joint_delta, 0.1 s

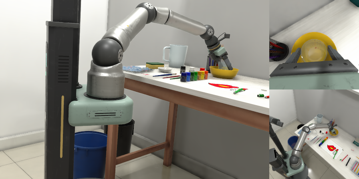R joints -52 60 -58 69 -134 -38 5, 767 237 798, 61 -7 -79, -11 -99 0, 90. Torso joints 314. Base. Camera -252 -1082 974, 35 91 -21, 94 -34 8

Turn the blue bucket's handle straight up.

R478473486527491492496500 B500500500
